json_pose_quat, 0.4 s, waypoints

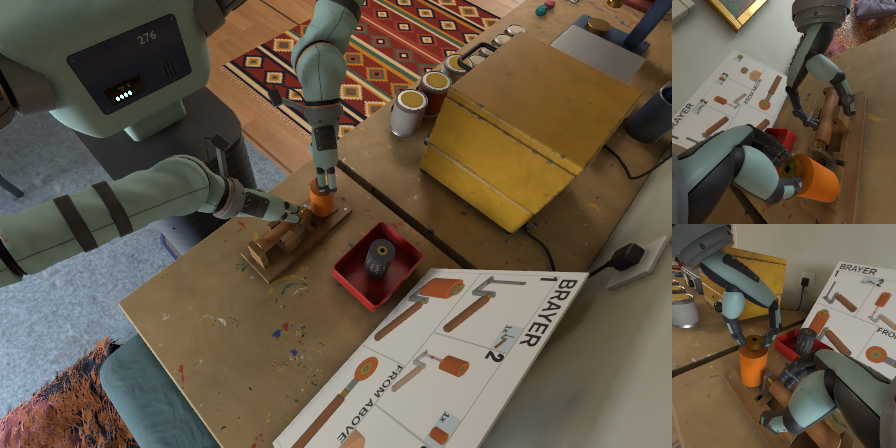R 436 43 101, -27 46 -84, 92 38 -9, 39, tips 13 13 105, 18 65 105, 4 66 105. L 457 131 119, -1 1 -100, -85 53 1, 20, tips 13 -24 104, 18 -58 105, 3 -56 105. Base. Camera 735 -134 644, -32 36 -88, 70 71 4
{"right": {"position": [0.436, 0.043, 0.101], "rotation": [0.253, -0.545, -0.791, -0.118], "gripper": 0.039, "thumb": [0.013, 0.013, 0.105], "index": [0.018, 0.065, 0.105], "middle": [0.004, 0.066, 0.105]}, "left": {"position": [0.457, 0.131, 0.119], "rotation": [0.001, 0.486, -0.874, -0.007], "gripper": 0.020, "thumb": [0.013, -0.024, 0.104], "index": [0.018, -0.058, 0.105], "middle": [0.003, -0.056, 0.105]}, "base": [0.000, 0.000, 0.000]}

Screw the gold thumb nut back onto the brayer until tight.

{"right": {"position": [0.436, 0.042, 0.100], "rotation": [0.254, -0.545, -0.790, -0.118]}, "left": {"position": [0.458, 0.130, 0.120], "rotation": [0.003, 0.278, -0.961, -0.001], "gripper": 0.005, "thumb": [0.014, -0.036, 0.100], "index": [0.017, -0.050, 0.103], "middle": [0.003, -0.053, 0.104]}}
